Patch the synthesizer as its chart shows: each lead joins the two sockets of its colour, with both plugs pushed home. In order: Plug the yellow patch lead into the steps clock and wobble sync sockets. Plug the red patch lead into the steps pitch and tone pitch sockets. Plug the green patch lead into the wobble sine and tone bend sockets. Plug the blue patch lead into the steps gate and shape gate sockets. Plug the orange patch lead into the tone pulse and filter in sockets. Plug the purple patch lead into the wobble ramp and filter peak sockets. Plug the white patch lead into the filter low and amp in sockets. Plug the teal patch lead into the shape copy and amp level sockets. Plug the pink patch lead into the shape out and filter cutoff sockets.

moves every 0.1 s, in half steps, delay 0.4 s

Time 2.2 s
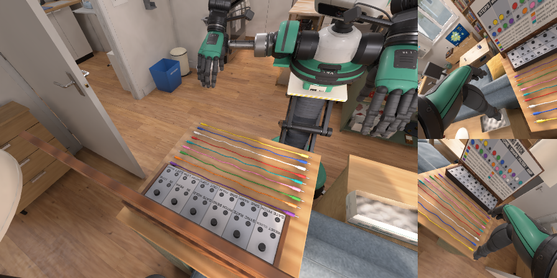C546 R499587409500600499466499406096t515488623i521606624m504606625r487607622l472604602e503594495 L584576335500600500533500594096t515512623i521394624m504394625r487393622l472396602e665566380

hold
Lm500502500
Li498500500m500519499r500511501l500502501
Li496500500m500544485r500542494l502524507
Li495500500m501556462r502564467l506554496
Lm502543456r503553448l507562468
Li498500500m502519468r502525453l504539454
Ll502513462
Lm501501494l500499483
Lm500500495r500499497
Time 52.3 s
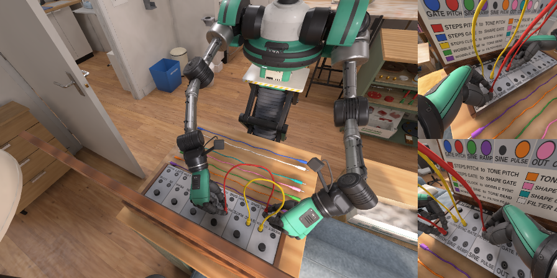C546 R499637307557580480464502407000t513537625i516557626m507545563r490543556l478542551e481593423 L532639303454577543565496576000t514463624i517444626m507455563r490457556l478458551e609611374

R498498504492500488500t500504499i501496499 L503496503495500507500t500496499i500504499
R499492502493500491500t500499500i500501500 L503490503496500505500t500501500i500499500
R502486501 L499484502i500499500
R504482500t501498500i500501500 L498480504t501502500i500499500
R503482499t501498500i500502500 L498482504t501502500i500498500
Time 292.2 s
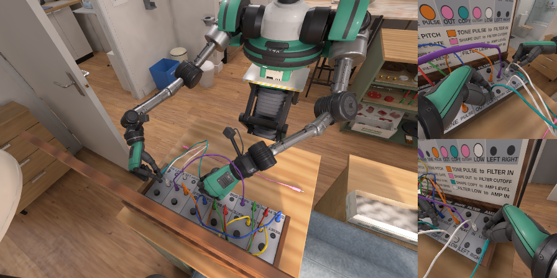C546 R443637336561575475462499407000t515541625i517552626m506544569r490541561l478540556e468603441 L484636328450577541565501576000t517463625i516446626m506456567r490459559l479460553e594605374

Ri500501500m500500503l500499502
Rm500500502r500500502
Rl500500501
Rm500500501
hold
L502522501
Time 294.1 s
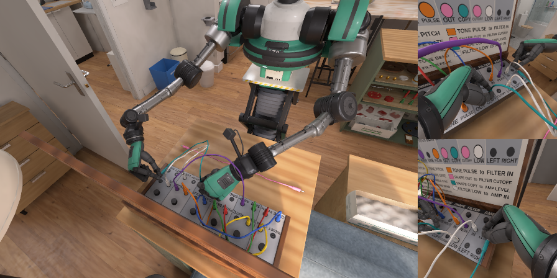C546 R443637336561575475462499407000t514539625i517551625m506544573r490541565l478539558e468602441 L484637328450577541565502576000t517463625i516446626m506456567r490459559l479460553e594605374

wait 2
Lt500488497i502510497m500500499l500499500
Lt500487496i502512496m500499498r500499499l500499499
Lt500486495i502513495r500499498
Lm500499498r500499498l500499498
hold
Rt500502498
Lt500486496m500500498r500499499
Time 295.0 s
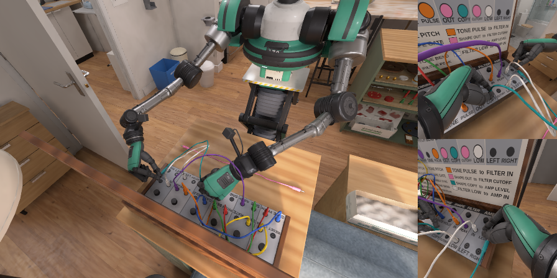C546 R443637336561575475462499407000t515539625i517551625m506544573r490541565l478539558e468602441 L484637328451577541565501576000t516463625i516446626m506455565r490458558l479459552e594605374

Rt500503498i500501500
Rt500506498i500499499m500500499r500500499l501500499
R500498500m500500498 L502508501
R500486500t501501500i500504501m500500499 L505506498t499492497i501507497m500500502r500501502l500500501
R500476500499498502500t501494500i499512502m500500501r500500501l500500501 L510502496t499501499i500498499m500501507r500501503l501502505
R500476500498494506500t500489500i498519502m500500503r500500502l500500502 L518494492t499506499i499492499r500502505l500502505
R503482503495488513500t500491500i498514500m500500502 L524484490t499507500i499492500m500501508r500502507
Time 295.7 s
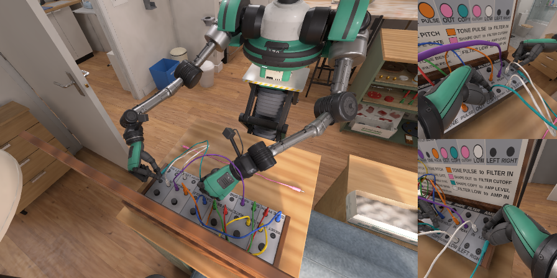C546 R443637336561575475462499407000t514539624i517549625m506544572r490541564l479539558e468602441 L484637328451577541565501576000t516463625i516446626m506455563r490457556l479458551e594605374

R505490504492480518500 L526472495501498503500t499506500i499492500l499501503
R506496507491476522500t500499500i499501499 L526464506i500497500m500501504r500501504l499501504
R507494505490474524500 L520462519502498501500i500499500m500500502l500500502
R506498507491474527500t500501500 L518466529r500500501l500500502
R504498506491474527500 L520474534503498499500
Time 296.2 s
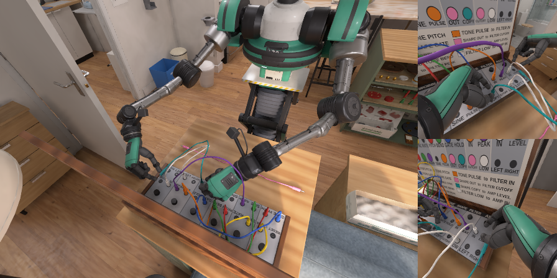C546 R443632337556580477471493405010t515529624i516564626m506544574r490541566l479539559e467601442 L488634327451577541565500576007t515469624i515438625m506456572r490460564l479460557e598605372

R505498509492474525500 L524482536504496500500l501501501
R506496507490474524500 L528486537506496500500
R506498507490474524500 L530492536506494500500e544510503
R508498508490474524500 L532496526508492501500
R508498508490474524500 L534498518512490503500
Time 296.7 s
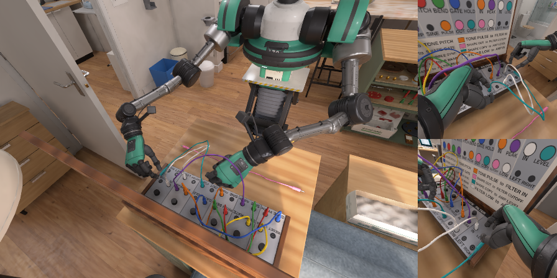C546 R444632338542589482495482402009t515530624i515564626m506543574r490541566l479539559e467601442 L494626333450576541563500578008t515470624i516437625m506456574r490460566l478460560e606607372

R506500507492476525500t500501501 L533500509513488501500
R506500507492476525500 L529500503511488500500
R505498509489474526500t500501500 L526500500513488501500
R505498509489474526500 L523502497513488501500
R505500509490474524500 L519500495513488501500
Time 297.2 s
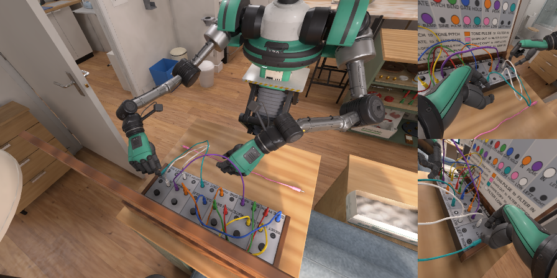C546 R445631340524595481524475406009t515530624i515564626m506543574r490541566l479539559e466601443 L502624340445572542556494583008t515470624i516437625m506456574r490460566l479461560e617610373

R506500507492474525500 L516498493511488500500
R506500507492474525500 L514496493511488500500
R505500509492474525500 L514492493513486501500
R507500509490474524500 L514492493513486501500
R505500509490474524500 L514492493511488500500
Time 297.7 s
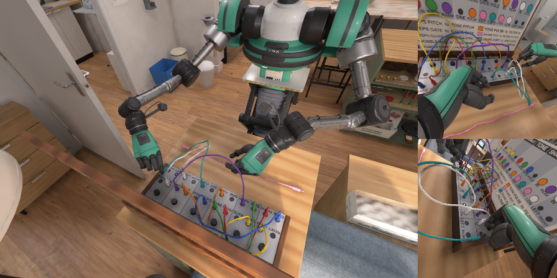C546 R446631342503597475554478419008t515531624i515564626m506543574r490541566l479539559e465603445 L509624340439567543545484588008t515470624i516437625m506456574r490460566l479461560e624612375

R505500509490474524500 L514490493510488502500
R505500509490474524500e489502515 L514490493510488502500
R507502509492476525500e489500515 L514488493513488501500
R505500509493476523500 L515486491513488501500
R504500506492480518500 L512486492508490501500
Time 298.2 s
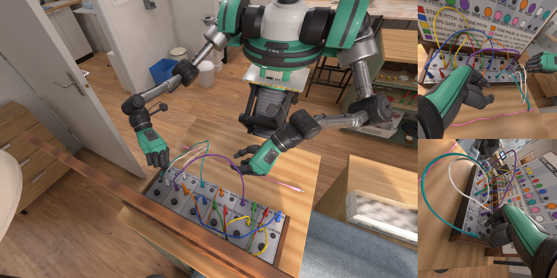C546 R447631343489594467574486435008t515531624i515564626m506543574r490541566l479539559e464604447 L512622338434562542535476591008t515470624i516437625m506456574r490460566l479461560e625612376

R502502505495486513500 L510492498506492500500
hold
R500500500499498502500 L501498498
R500500500
L500500500
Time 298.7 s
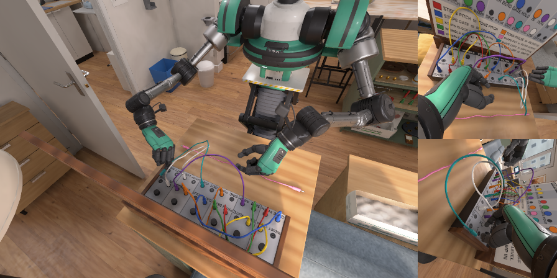C546 R448632345478587457588499452008t515531624i515564626m506543574r490541566l479539559e462604451 L515619335429557540525467591008t515470624i516437625m506456574r490460566l479461560e628612376

hold
hold
R501498503
hold
hold
hold
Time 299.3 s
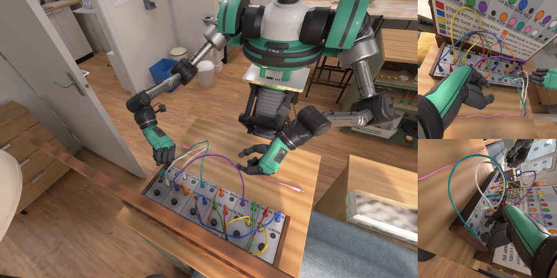C546 R448632345477587456589500454008t515531624i515564626m506543574r490541566l479539559e462605451 L515619335428557540524467591008t515470624i516437625m506456574r490460566l479461560e628612376

R500500500493500501500
R499502502486500503500
R498504506477500503500
R498508506472500506500
R498514506469498507500
R498518506470498505500
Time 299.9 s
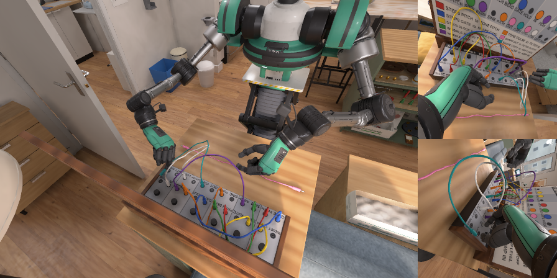C546 R448632345476585453589499454008t515531624i515564626m506543574r490541566l479539559e462606454 L515619335428557540524467591008t515470624i516437625m506456574r490460566l479461560e628612376

R498526504476500505500
R499532502483500504500
R499528502
R502524501497500501500
R505514498
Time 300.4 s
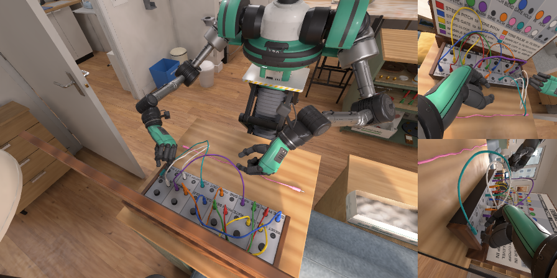C546 R447635346473569433589492456008t515531624i515564626m506543574r490541566l479539559e465615464 L515619335428557540524467591008t515470624i516437625m506456574r490460566l479461560e628612376

R510506496
R513504495
R514504493t502501500
R514504493t504502500
R511504494t505503500
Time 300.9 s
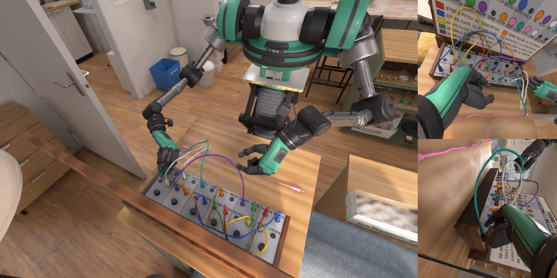C546 R447640346471564429589491456008t514530624i515564626m506543574r490541566l479539559e467618466 L515619335428557540524467591008t515470624i516437625m506456574r490460566l479461560e628612376

R509508495t505505500
R503510497t506505500
R501512498t506506500
R498508499
Rt505503500
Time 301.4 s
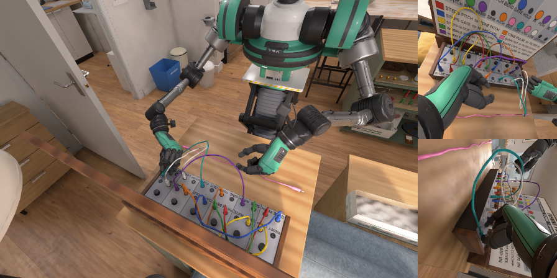C546 R450640345471564429589492456011t512528625i515564626m506543574r490541566l479539559e468618465 L515619335428557540524467591008t515470624i516437625m506456574r490460566l479461560e628612376

Rt506502499
hold
Rt507501499
hold
Rt508501500
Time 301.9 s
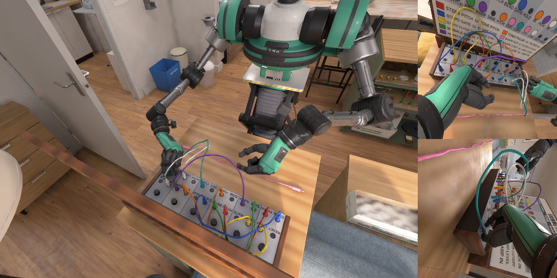C546 R450641344471564429589492456007t513532625i515564626m506543574r490541566l479539559e468618465 L516619336428557540524467591008t515470624i516437625m506456574r490460566l479461560e628612376

hold
hold
Rt505502501i501495500
Rt503504501i501493500
Rt502504500i501493499
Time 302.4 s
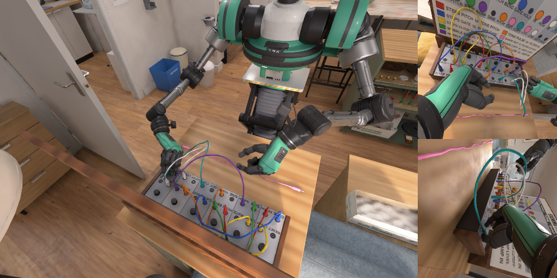C546 R450641344471564429589492456008t513531624i515564626m506543574r490541566l479539559e468618465 L515619335428557540524467591008t515470624i516437625m506456574r490460566l479461560e628612376

Rt502506500i500493500
Rt502507500i500493500
Ri501493499
Rt503504499i501494498
Rt504508497i502489497m500500499r500500499l500500499
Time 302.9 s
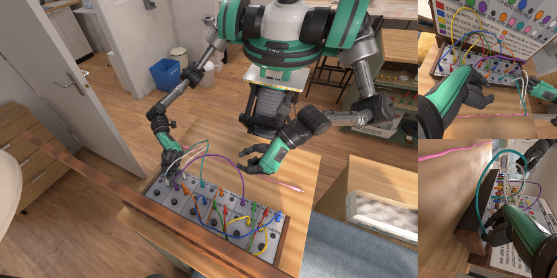C546 R450641344471564429589492456004t512532625i516559626m506543574r490541566l479539559e468618465 L515619336428557540524467591008t515470624i516437625m506456574r490460566l479461560e628612376

Rt504513496i503485495m500500497r500500497l500500497
Rt504515495i503483494l501500497
R498506499m500500497r500500497
Rm500500497r500500497l501501498
Rm500500497l500500498
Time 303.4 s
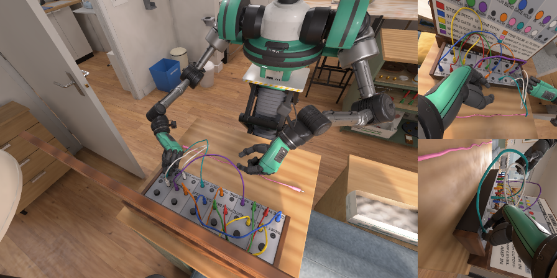C546 R450641344471564429589491456000t513535625i516555627m506544573r490541565l478539558e468618465 L516619335428557540524467591008t515470624i516437625m506456574r490460566l479461560e628612376

hold
Ri503483494m500500497r500500497l500500498
R497502501
R497492501
R499478502501502498500t503514496m500500497r500501498l500501498
R503466508503506493500t502512496i502486495r500501498
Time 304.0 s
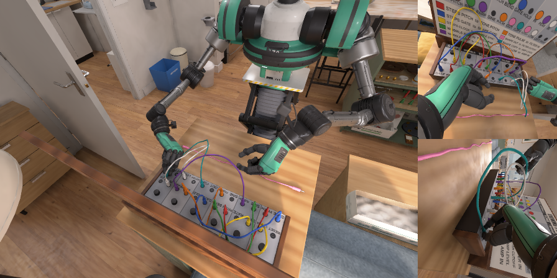C546 R450641344472564429590491456000t513535624i516555627m506544568r490540561l479540555e468618465 L516619335428557540524467591008t515470624i516437625m506456574r490460566l479461560e628612376

R507464516506512485500t502509498i501490497m500501498
R507468516509516478500t502508498i501492497m500501500r500501500
R504474510511520472500m500501501l500500501
R501478507511522472500i501491497m500500502r500501501
R502478505511522472500
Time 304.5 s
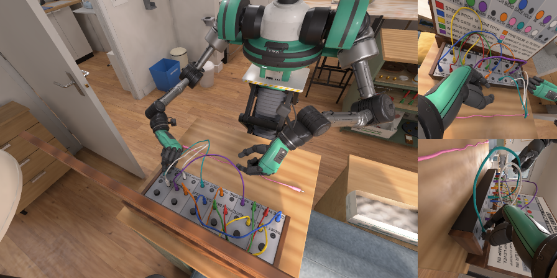C546 R451637345472567431588488453000t513535625i516554626m506544564r490541557l478541552e467618467 L515619335428557540524467591008t515470624i516437625m506456574r490460566l479461560e628612376

R502480505511520472500
R502482505511520472500
R502482505511522472500
R501482507511522472500
R501484507511520472500
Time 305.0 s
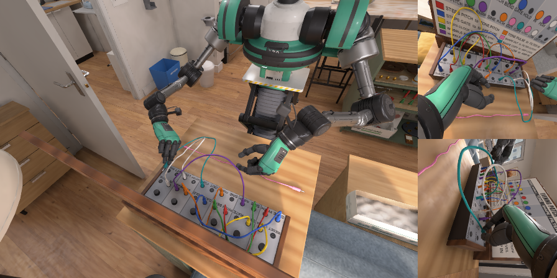C546 R452631348478578442574475438001t513532625i517552626m506544565r490542558l478541553e466617467 L515619335428557540524467591008t515470624i516437625m506456574r490460566l479461560e628612376

R501486507511520472500
R502488505511522472500
R501488507511522472500
R501486507511520472500
R501488507511520474500
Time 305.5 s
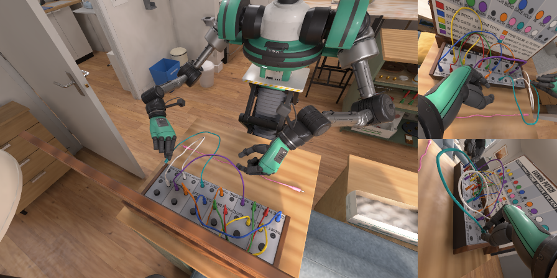C546 R453626351492589455550465421001t513532625i517552626m506544566r490542558l478541553e465616466 L515619335428557540524467591008t515470624i516437625m506456574r490460566l479461560e628612376

R501488507511522472500
R501490507511522472500
R501490507511520472500
R501492509511520472500
R501492509511522472500
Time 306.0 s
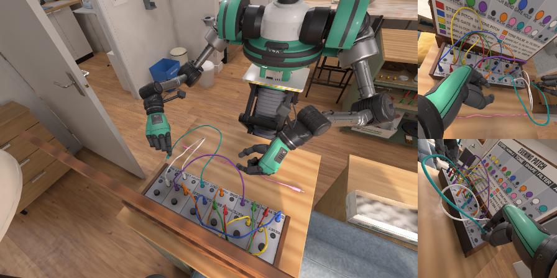C546 R454624352506593464526464411001t513532625i517552626m506544566r490542558l478541553e465616466 L515619335428557540524467591008t515470624i516437625m506456574r490460566l479461560e628612376

R501492509511522472500
R501492509513520473500
R501492509513520473500
R502494510511522472500
R502494510511522472500
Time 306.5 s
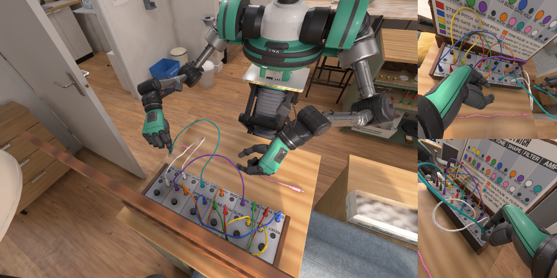C546 R455621355527592471495471404001t513532625i517552626m506544566r490542558l478541553e466617466 L515619335428557540524467591008t515470624i516437625m506456574r490460566l479461560e628612376

R502494512511520472500
R502494512511520472500
R502498512511520472500
R502498512511520472500
R504500512511522472500
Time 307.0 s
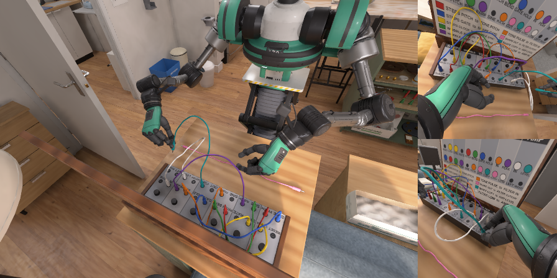C546 R456620358543586474472485405001t513532625i517552626m506544566r490542558l478541553e466617466 L515619335428557540524467591008t515470624i516437625m506456574r490460566l479461560e628612376

R505502515511522472500
R503502514511520472500
R504502512513520473500
R504502512513520473500
R504502512511520474500
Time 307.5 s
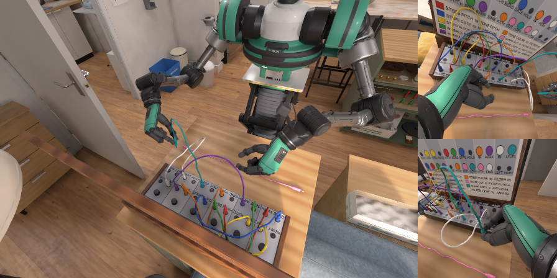C546 R457619361560575472453505412001t513532625i517552626m506544566r490542558l478541553e468619467 L515619335428557540524467591008t515470624i516437625m506456574r490460566l479461560e628612376

R504502510508516480500
R503500508506510485500
R500500504
R499500502501502498500
R500500500
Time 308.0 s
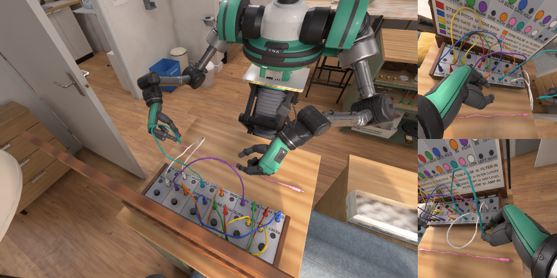C546 R459619364572561466441528424001t513532625i517552626m506544566r490542558l478541553e470621469 L515619335428557540524467591008t515470624i516437625m506456574r490460566l479461560e628612376

hold
hold
L479494513497500501500t500501500
L459490526494502504500
L436488541491502507500
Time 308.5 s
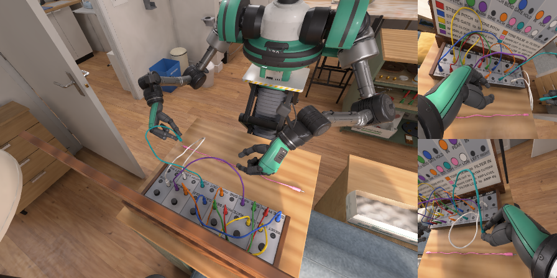C546 R459619365574557464439534428001t513532625i517552626m506544566r490542558l478541553e471622470 L515619335428557540524467591008t515470624i516437625m506456574r490460566l479461560e628612376

L421488550490502509500
L414490555490502509500
L414496555487502510500e442512509
L415500554487502510500
L416504552489502511500
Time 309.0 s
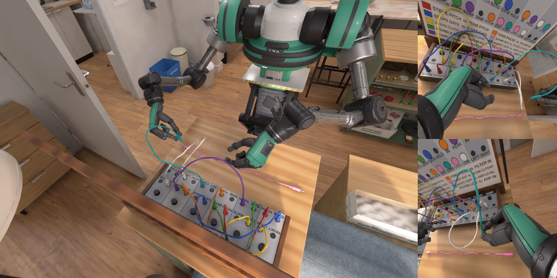C546 R459619365574557464439534428001t513532625i517552626m506544566r490542558l478541553e471622470 L505617342427556538527472592009t515470624i516437625m506456574r490460566l479461560e623613377

L427506546490502509500
L444508535493500506500
L464506524494500504500
L478504517
L489502506499500502500
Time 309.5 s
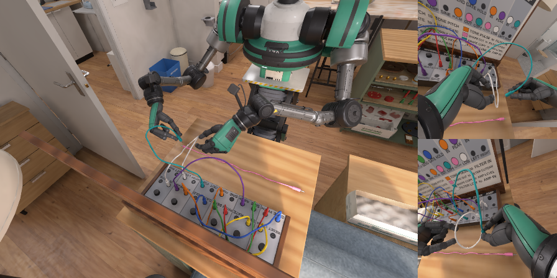C546 R459619365574557464439534428001t513532625i517552626m506544566r490542558l478541553e470622470 L480617357423553534532486594009t515471624i516437625m506456574r490460566l479461560e603618381

L497500503
hold
hold
R503492499 L516496493
R504482500 L529488486
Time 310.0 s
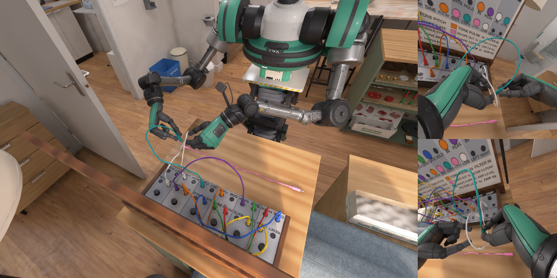C546 R459619365574557464439534428001t513532625i517552626m506544566r490542558l478541553e470622470 L474618361422552533532489594009t515471624i516437625m506456574r490460566l479461560e599619384

R505472498 L534470486e527490481
R508468497 L531452487
R508466497 L516442492
R506466496 L499444497499500502500
R505472498 L481468505
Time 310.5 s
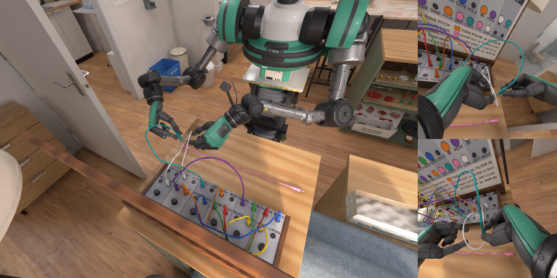C546 R460616365574557464439534428001t513532625i517552626m506544566r490542558l478541553e470622469 L478616359421552533532489594009t515471624i516437625m506456574r490460566l479461560e601619383

R503478497 L470496509
R503484499 L475508507e485494500
R503490499 L487512505e498492495
L497508503e503496497
Le501500498
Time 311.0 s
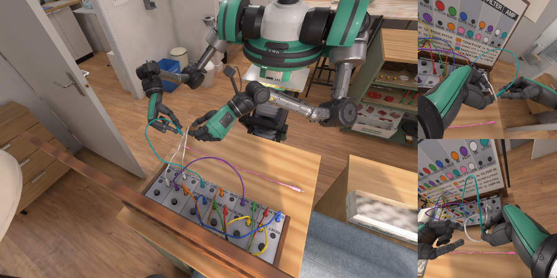C546 R461608364574557464439534428001t513532625i517552626m506544566r490542558l478541553e468619466 L478605358421552533532489594009t515471624i516437625m506456574r490460566l479461560e601615379

hold
R499498502
hold
hold
R500492500 L511494500
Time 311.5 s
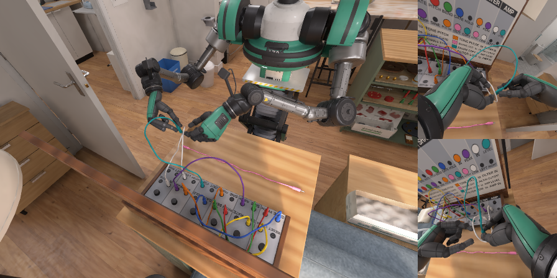C546 R462607364574557464439534428001t513532625i517552626m506544566r490542558l478541553e468619465 L476607359421552533532489594009t515471624i516437625m506456574r490460566l479461560e599614378

R500484500 L520486499
R500478500 L525474502
R502474501 L525464502498500499500
R502470501 L519456501
R500470500 L510454502
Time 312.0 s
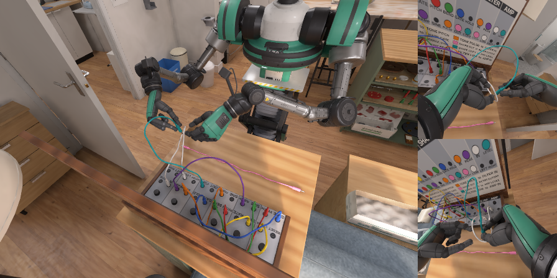C546 R462605364574557464439534428001t513532625i517552626m506544566r490542558l478541553e468618465 L477606359421552532532489594009t515471624i516437625m506456574r490460566l479461560e600614378

R498470499 L497460503
R500472500 L486466503501500503500
R500476500 L478482500
R500480500 L477496499e483490499
R500486500 L478502500499498502500e489488495
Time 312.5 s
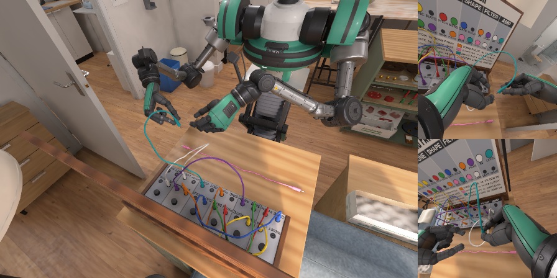C546 R462598364574557464439534428001t513532625i517552626m506544566r490542558l478541553e466616462 L482595360421552532532490594009t515471624i516437625m506456574r490460566l479461560e602612376

R502490501 L486502498e496488494
Le500494496
hold
hold
hold
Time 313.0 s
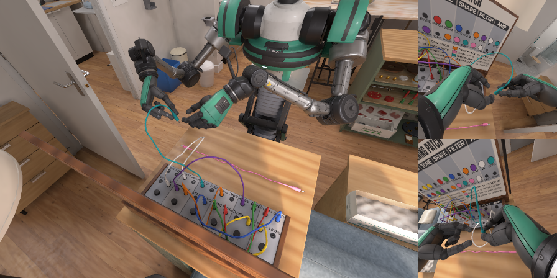C546 R462593364574557464439534428001t513532625i517552626m506544566r490542558l478541553e464613460 L476593360420551531531490595009t515471624i516437625m506456574r490460566l479461560e597608375

hold
hold
L491506505501500503500
L481514509502500505500e496500500
L476516512e497490492
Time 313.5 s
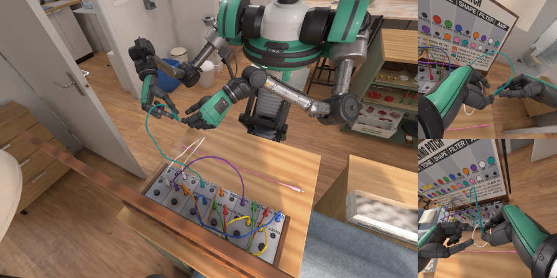C546 R462592364574557464439534428001t513532625i517552626m506544566r490542558l478541553e464613460 L476593359420551531531490595009t515471624i516437625m506456574r490460566l479461560e597608374

L477512508e492490494
L482510508
R500498500 L486508507
L489506506
L492504503
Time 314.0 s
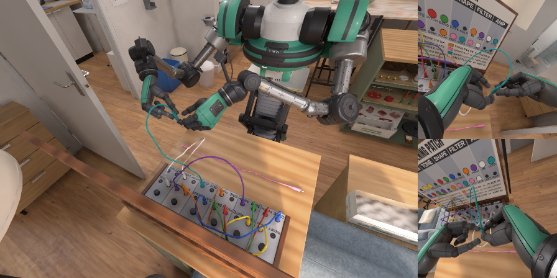C546 R462592364574557464439534428001t513532625i517552626m506544566r490542558l478541553e464613460 L472595361419549532531490595009t515471624i516437625m506456574r490460566l479461560e596607374

hold
hold
hold
Lt500495500i500504500
hold
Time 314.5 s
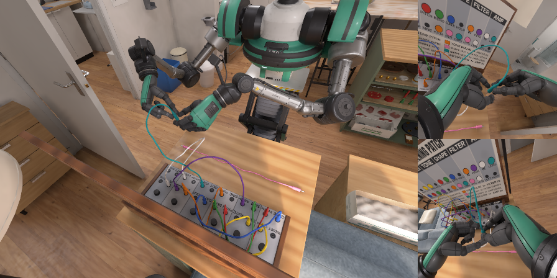C546 R462592364574557464439534428001t513532625i517552626m506544566r490542558l478541553e464613460 L468597362419549532531490595009t515471624i516437625m506456574r490460566l479461560e593607375

Li500504500
Lt500496500i500504500
Lt500496500i500504500
Lt500496500i500501500
Lt500499499i500503499
Lt501494498i501508497m500500498r500500499l500500498
Lt501490497i502512496m500500497r500500497l500500497
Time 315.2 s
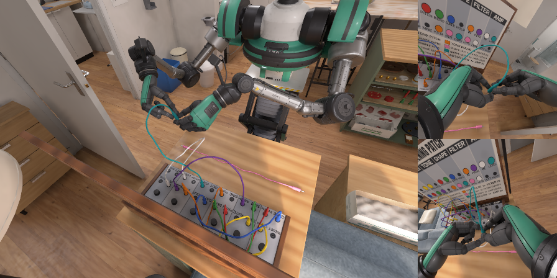C546 R462592364574557464439534428001t513532625i517552626m506544566r490542558l478541553e464613460 L468597362419549532531490595002t515466624i516441625m506456574r490460566l479461560e593607375

Lt501488496i502513495m500500497l501500497
Li502512496m500500497r500500497l501500497
Lm500500497r500500497
Lm500500497r500500497l500500498
Lm500500497r500500497l500500498
